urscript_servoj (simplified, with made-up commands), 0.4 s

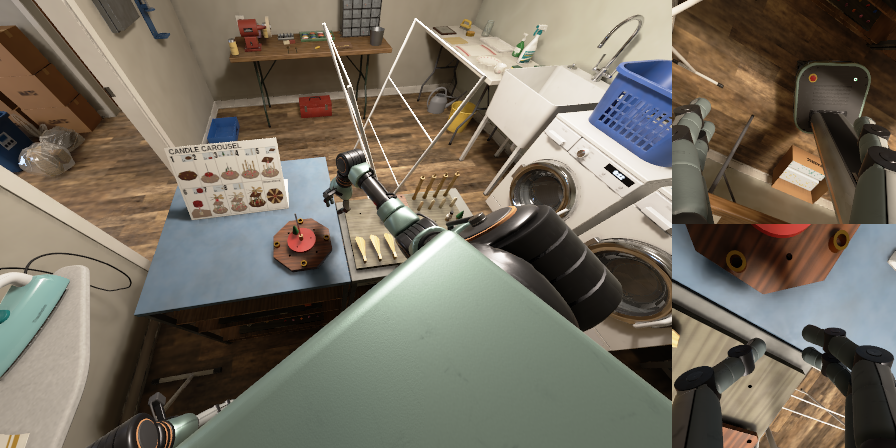R joints 19 24 78 32 -89 -12, 551 -380 919, 17 13 -98, 97 13 19, 33, tips 0 -25 146, 12 24 147, -12 24 147. L joints -36 5 138 2 -102 92, 225 256 924, 0 4 -100, -3 -100 -4, 126, tips 0 75 145, 12 -74 147, -12 -74 147. Torso joints 846. Base. Camera 110 -45 1597, 45 -35 -82, -61 -79 0
right: servoj([0.3378, 0.4263, 1.3594, 0.5506, -1.5491, -0.2181])
right: rq_move(189)
right: set_thumb([0.000, -0.025, 0.146])
right: set_index([0.012, 0.024, 0.147])
right: set_middle([-0.012, 0.024, 0.147])
left: servoj([-0.6199, 0.0869, 2.4132, 0.0307, -1.7875, 1.6011])
left: rq_move(0)
left: set_thumb([0.000, 0.075, 0.145])
left: set_index([0.012, -0.074, 0.147])
left: set_middle([-0.012, -0.074, 0.147])
set_torso([0.846])
set_base([0.000, 0.000, 0.0000])

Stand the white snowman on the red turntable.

right: servoj([0.0749, 0.6865, 1.5021, 0.8541, -1.3002, -0.7103])
right: rq_move(187)
right: set_thumb([0.000, -0.026, 0.146])
right: set_index([0.012, 0.025, 0.147])
right: set_middle([-0.012, 0.025, 0.147])
left: servoj([-0.6178, 0.0856, 2.4116, 0.0291, -1.7886, 1.5998])
set_base([0.000, 0.000, 0.0001])
